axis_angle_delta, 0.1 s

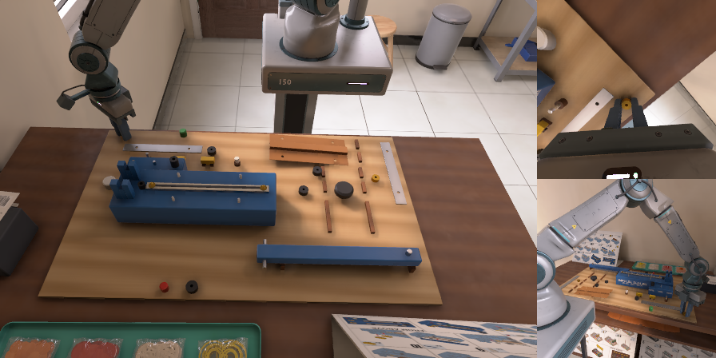R 329 -476 25, 0 0 -100, -65 -76 0, 17. Base. Camera 978 -125 646, -63 2 -77, 0 100 3

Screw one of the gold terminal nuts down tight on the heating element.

position: 0.0 0.0 0.9; rotation: 0.02 0.01 1.00 0.5; gripper: 0.8
base: 0.0 0.0 0.0
